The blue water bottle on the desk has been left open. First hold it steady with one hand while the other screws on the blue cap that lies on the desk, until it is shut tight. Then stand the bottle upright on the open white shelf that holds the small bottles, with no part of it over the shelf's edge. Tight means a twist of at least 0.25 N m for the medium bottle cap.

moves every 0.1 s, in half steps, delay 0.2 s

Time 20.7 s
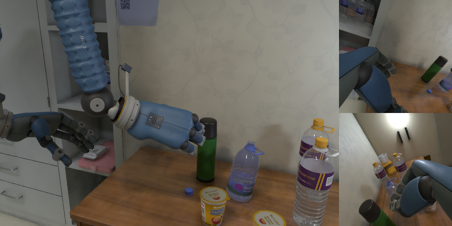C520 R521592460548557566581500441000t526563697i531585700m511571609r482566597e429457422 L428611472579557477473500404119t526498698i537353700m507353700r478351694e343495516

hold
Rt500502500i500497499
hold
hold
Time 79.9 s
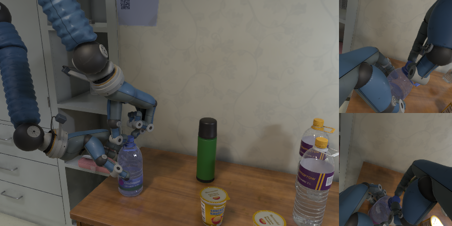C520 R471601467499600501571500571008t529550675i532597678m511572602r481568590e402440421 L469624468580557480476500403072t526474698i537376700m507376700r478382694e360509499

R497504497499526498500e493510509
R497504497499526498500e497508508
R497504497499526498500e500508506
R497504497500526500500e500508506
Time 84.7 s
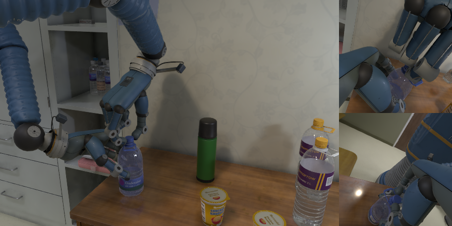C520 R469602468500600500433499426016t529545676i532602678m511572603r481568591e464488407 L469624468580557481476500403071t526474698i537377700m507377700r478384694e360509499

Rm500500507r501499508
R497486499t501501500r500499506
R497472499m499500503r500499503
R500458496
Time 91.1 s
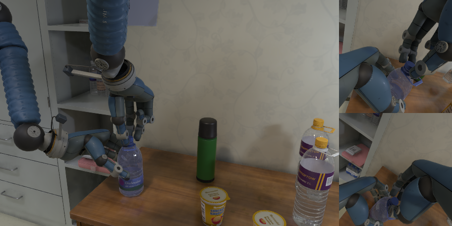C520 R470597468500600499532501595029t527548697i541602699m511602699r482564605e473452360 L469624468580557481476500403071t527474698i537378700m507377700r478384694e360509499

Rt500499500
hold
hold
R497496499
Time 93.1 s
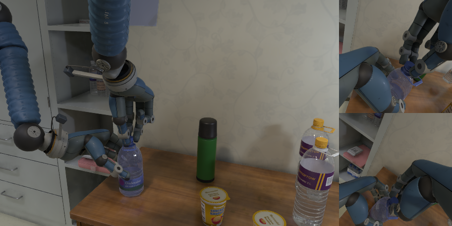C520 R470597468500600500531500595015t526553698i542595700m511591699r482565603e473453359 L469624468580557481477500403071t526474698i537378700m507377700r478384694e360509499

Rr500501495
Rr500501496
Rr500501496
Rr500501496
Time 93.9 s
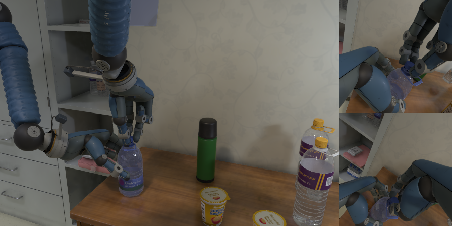C520 R470597468500600500531500595014t526553698i543595700m511590699r482566592e473453359 L469624468580557481476500403071t526474698i536378700m507377700r478384694e360509500

R496498502500602500500t504529490i496484494m499488494
R496498502498622501500t505532489i496483494m499487493
R496498502497634499500m499486493
R496496502497640499500
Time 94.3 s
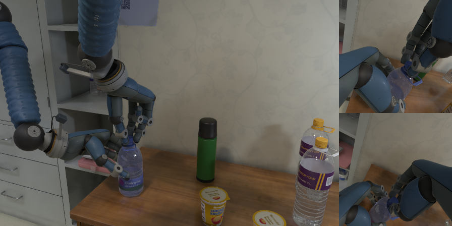C520 R470597468500600501561500580014t525553698i543594700m511591699r482569590e474455362 L469624468579557480476500403071t527474698i536377700m507377700r478384694e360509500

R494498500497642497500e433524660
R493498499497644499500
R493498499496644500500 Lt498479497m501509498
R494498500496644500500
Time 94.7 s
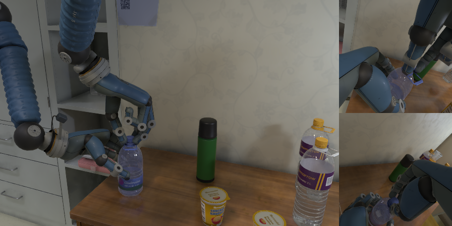C520 R471597468499600502598500521014t523553698i542593700m511592699r482569590e465455383 L469624468579558480476499403071t527474698i536377700m507377700r478384694e360509500

R494498500496644502500
R493498503498644501500t509532489m499485493
R494498500500644500500
R494496502500642500500
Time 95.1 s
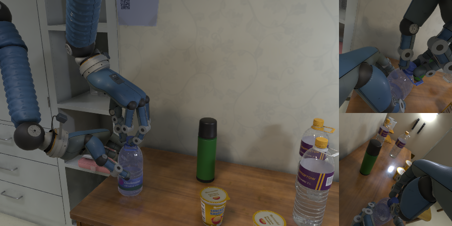C520 R471597468500600500585500448014t523553698i542593700m511592699r482569590e458463401 L469624468579558480476500403071t527474698i537377700m507377700r478384694e360509499

R496496502500642500500
R496496502501642502500
R498496501501644502500
R499496498503644501500
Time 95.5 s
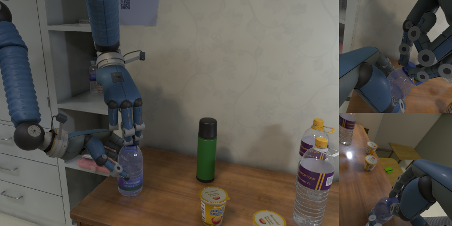C520 R470598468501600500526500404013t525553698i542594700m511590699r482569590e457475410 L469624468579558481476500403071t527474698i537377700m508377700r478384694e360509499

R499496498503644501500
R501496497502644499500
R502496499503640501500e578542411
R502496499503632501500e592554383
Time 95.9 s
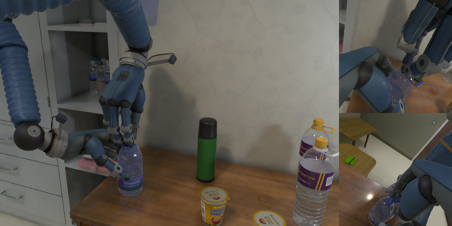C520 R470598468501600499453499412013t526553698i542594700m511590699r482569590e462485409 L469624468579558481476500403071t526474698i537378700m508377700r478383694e360509499

R502496499503616501500e593562370 Lt501478497r501502499
R501496497505598502500e583558376
R501496497505572502500t513532489
R500496500505544502500 Lt502478497m500509498r500503499
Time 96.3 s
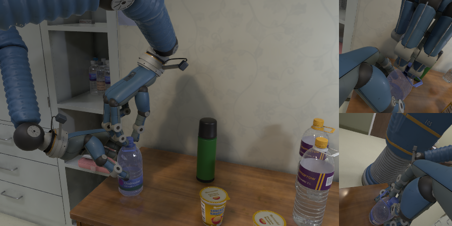C520 R470598468501600498408500462013t521554697i542593700m511591699r482569590e474490394 L469624468579558480476500403071t525474698i537378700m508377700r478383694e360509499

hold
Rt517532489
hold
hold
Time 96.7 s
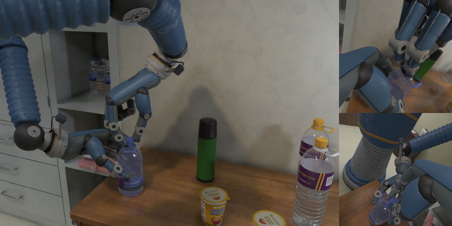C520 R470598468500600499400500491012t519554697i542593700m511591699r482569590e481493382 L469624468579558480476500403071t525474698i537378700m508377700r478384693e360509500

hold
Rt518532489i496484494
Rt510516496i498492497m499492497 Lt503478497
R497496499t499500500i500499500m500499500
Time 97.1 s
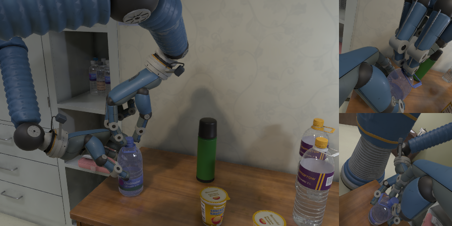C520 R470598468500600500400500491012t520554697i542593700m511591699r482569590e482493381 L469624468579557480475500403071t525474698i537378700m508377700r478384693e360509500

Rt500499500i500501500m500501500
Rt501497500i500503500m500503500
Rt502497500i500504500m500504500
Rt503493500i500509500m500510500r500498504
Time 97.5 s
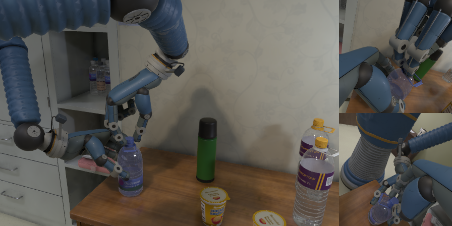C520 R470598468500600500400500492015t518552697i543594700m511593700r482569590e482493381 L469624468579558480476500403071t526474698i537378700m507377699r478384693e360509500

Rt505486501i499517500m500516499r500497509
R497496499t505490501i499513500m500515500r500496511
Rt504494500m500508500r500498510
Rt503499500i500501500r500499507
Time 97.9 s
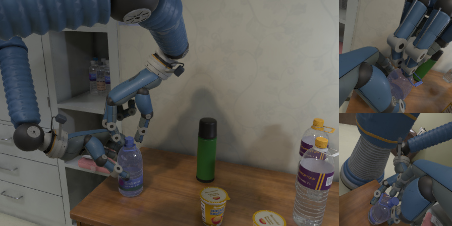C520 R470598468500600500400500492033t521545698i543603700m511603700r482567594e482493380 L469624468580557481476500403071t527474698i537378700m507377699r478385693e360509499

Rr500500505
hold
R497488499
R497472499
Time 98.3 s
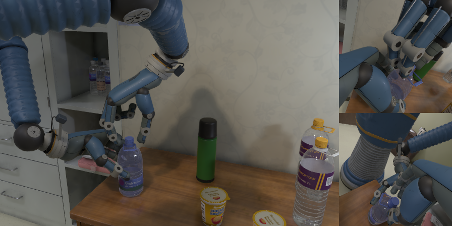C520 R470598468500600500400500492046t526539698i542611700m511611700r482564605e482493380 L469624468580557481476500403071t527474698i537378700m507377699r478385693e360509499

R499446498
R501420497
R512406493 L496488502
R528406488 L492474508
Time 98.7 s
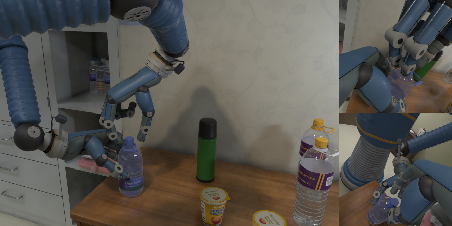C520 R470595468500600500400500492047t526539698i542611700m511611700r482565606e482492380 L469624468580557481476500403071t527474698i537378700m507377699r478385693e360509499

R539418484 L483460522500498500500
R542436482 L471448540500492500500
R534456483 L454448565500486500500
R520474490 L434452586500480500500
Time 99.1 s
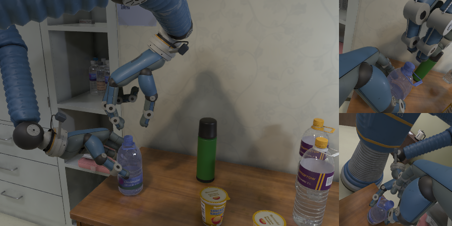C520 R474582467500600501400500492047t526539698i542611700m511611700r482565606e482486377 L468622469580557481477500403071t526474698i536378699m507377699r478385693e359508500

L423452602501474497500
L418448610500470500500
L420438609499470498500
L423428606500468500500
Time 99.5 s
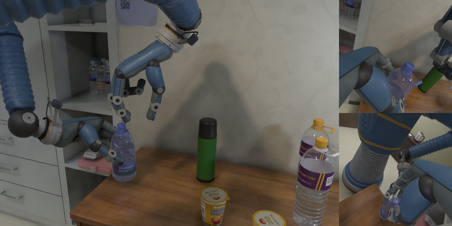C520 R479577465499600501400499492047t526539698i542611700m511611700r482565606e482484376 L461616480581558488485500401071t526474698i536378700m507377699r478385693e354500506

L424420603502470499500
L424418603502468499500
L425420605502468499500
L424428608500468500500
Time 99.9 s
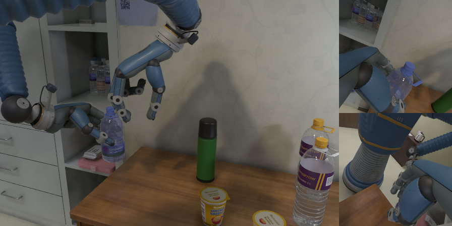C520 R479577465500600500400500492047t526539698i542611700m511611700r482565606e482484376 L449607497582558501501500400071t526474698i536378699m507377699r478385693e345492513

R497496497 L421434611500468500500
L419440612499468498500
L418444615501468497500
R497496499 L418448615502468499500
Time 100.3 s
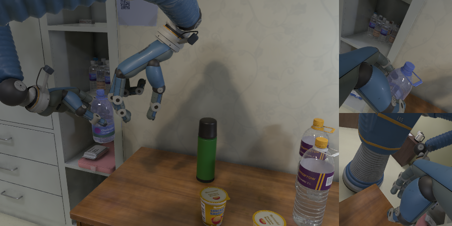C520 R479577465500600500400500492047t526539698i542611700m511611700r482565606e482484376 L438596514580558514517500401071t526474698i536378700m507377699r478385693e336483518

L419450616502468499500r500500501e431478533
L419452616502468499500
L420452614502468499500
L422454609502470499500
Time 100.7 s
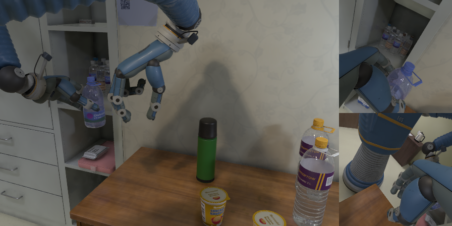C520 R479577465500600500400500492047t526539698i542611700m511611700r482565606e482484376 L426589531577558526533500405071t526474698i536378700m507377699r478385693e325477523

L431458594500474500500r500499500
L441464581500478500500
L455474558500482500500
L473482535r500502500
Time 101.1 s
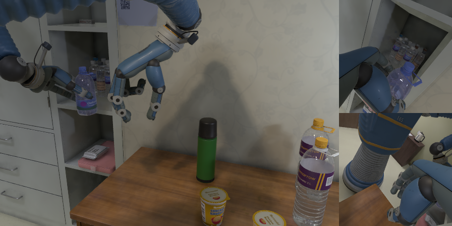C520 R479577465500600500400500492047t526539698i542611700m511611700r482565606e482484375 L414582549573557538546500411071t526474698i536378699m507377700r478384694e314473527

hold
hold
Lr500500499
hold
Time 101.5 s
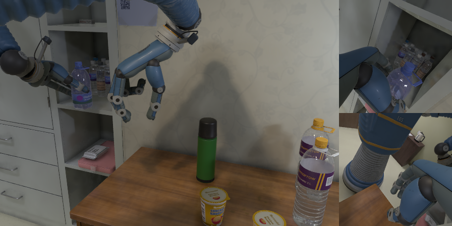C520 R479577465500600500400500492047t526539698i542611700m511611700r482565606e482484375 L409580556570558543553499415071t526474698i536378700m507377700r478384694e310471528

hold
L499496518502496499500r500502500
L501496539502492499500
L503498568502486499500
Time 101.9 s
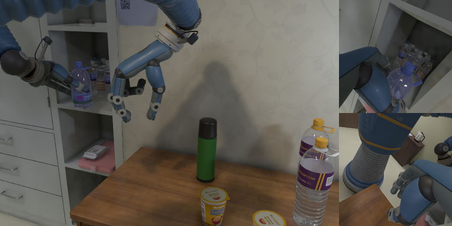C520 R479577465500600500400500492047t526539698i542611700m511611700r482565606e482484376 L409580557569558543553500415071t526474698i536378700m507377700r478384693e310471528

L504500587500484500500
L505500600500482500500
L505498606500480500500t503478497r499500500
L507496610500480500500
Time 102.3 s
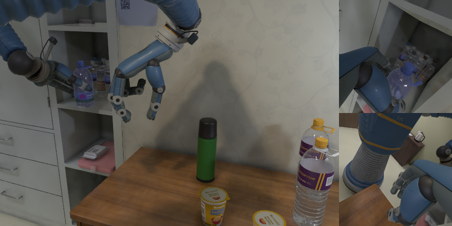C520 R479577465500600500400500492047t526539698i542611700m511611700r482565606e482484375 L409580565567557547558500418071t526474698i536378699m507377700r478384693e311473529

L505498611502478499500
L506500608502480499500
L505504600502482499500
L505508585502486499500
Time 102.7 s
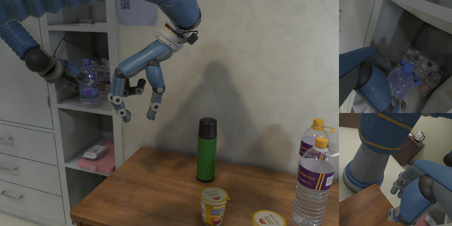C520 R479577465500600500400500492047t526539698i542611700m511611700r482565606e482484375 L411581581562558554566500425071t527474698i536378700m507377700r477384693e312476529

L503516568
L502520551
L498522538
L499524522e513540505
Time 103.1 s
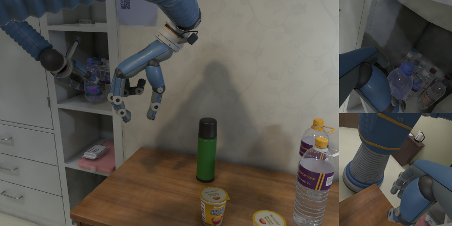C520 R479577465500600500400500492047t526539698i542611700m511611700r482565606e482484375 L412583596557558559572500430071t527474698i536378699m507377700r477384693e314480530

L498520512e513540505
L497512503
hold
hold
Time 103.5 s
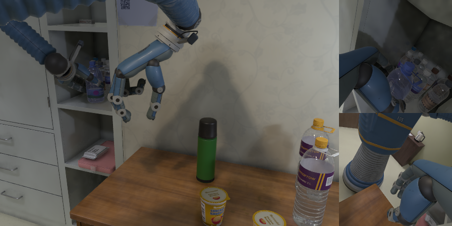C520 R479577465500600500400500492047t526539698i542611700m511611700r482565606e482484375 L412587601557557559572500431071t527474698i536378700m507377700r477384693e315484531

hold
hold
hold
hold
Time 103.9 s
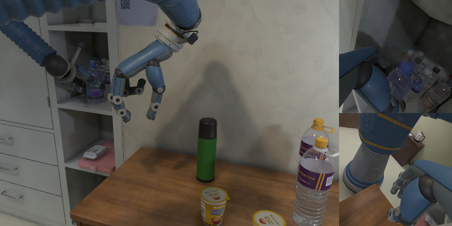C520 R479577465500600500400500492047t526539698i542611700m511611700r482565606e482484375 L412588601557557559572500431071t527474698i536378700m507377700r477384693e315486531

L497494497
hold
hold
hold
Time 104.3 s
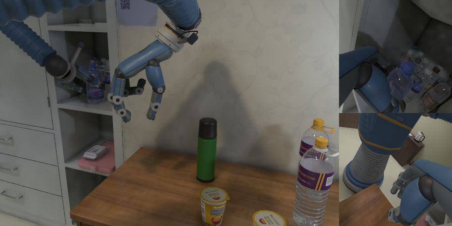C520 R479577465500600500400500492047t526539698i542611700m511611700r482565606e482484375 L412588601557557559572500431071t527474698i536378700m507377700r477384693e315486531

L497498497
L497502497
hold
Lt501478497i500512498r501500500
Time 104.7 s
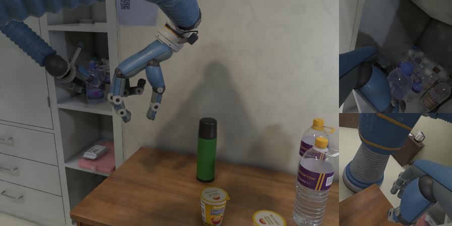C520 R479577465500600500400500492047t526539698i542611700m511611700r482565606e482484375 L412588601557557559572500431071t527474698i536378700m507377700r477384693e315486531

hold
L497502499
hold
hold
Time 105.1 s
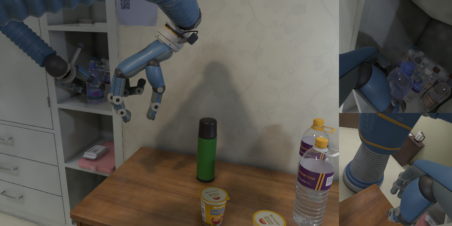C520 R479577465500600500400500492047t526539698i542611700m511611700r482565606e482484375 L412589601557557560572500431071t528474698i537378699m507377699r478384693e315486531

Lt500483498i500509499m500506499
Lt500494500i500503500m500502500
Lt500501500i500499500m500499500r500499500
Lt500502500i500498500m500498500r500497500
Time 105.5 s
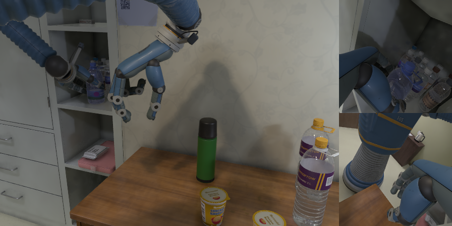C520 R479577465500600500400500492047t526539698i542611700m511611700r482565606e482484375 L412589601557557559572500431071t528475698i537378699m507377699r478384693e316486531

Lt500502500i500496500m500496500r500496500
Lt499503500i500496500m500495500r500495500
L497498499t499511500i500488500m500488500r500482500
Lt498518499i500484500m500485500r500480501
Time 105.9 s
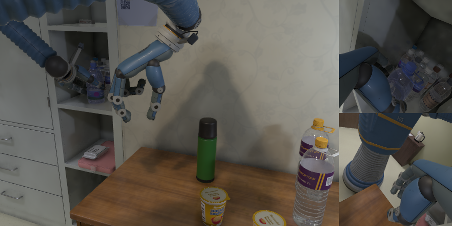C520 R479577465500600500400500492047t526539698i542611700m511611700r482565606e482484375 L412589601557557559572500431076t528478698i537376699m507375699r478382693e316486531

Lt499513500r500481500
Lt499506500
Lt500499500
L497496499
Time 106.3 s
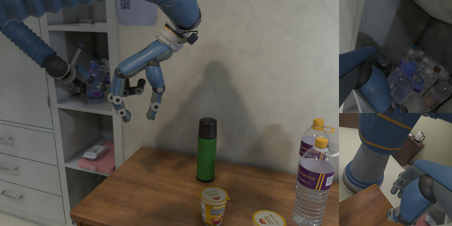C520 R478577465500600500400500492047t526539698i542611700m511611700r482565606e482484375 L412589601557557559572500431107t526493698i537360700m507360700r478361694e316486531

L497496497
L486490488
L475484478
L459472459
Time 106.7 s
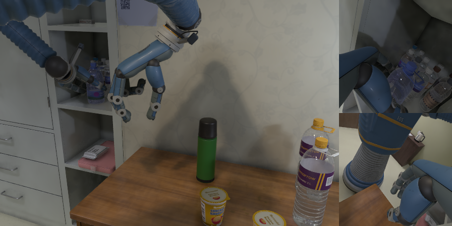C520 R479577465500600500400500492047t526539698i542611700m511611700r482565606e482484375 L412589601557557559572500431108t526492698i537358700m507359699r478358694e316486531

L444462445
L431454429
L423450420
L417448416
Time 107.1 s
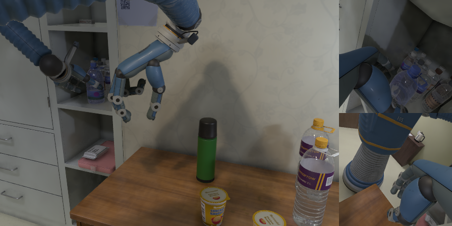C520 R479577465500600500400500492047t526539698i542611700m511611700r482565606e482484375 L408587596557557559572500431108t526492698i537358700m507359699r478358694e312482531

L419448415
L427454424
L441460436
L459474459
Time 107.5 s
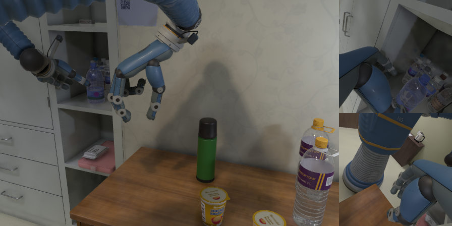C520 R479577465500600500400500492047t526539698i542611700m511611700r482565606e482484376 L394578582557557559572500430108t526492698i537358700m507359699r478358693e302472532

L477484477
hold
hold
hold
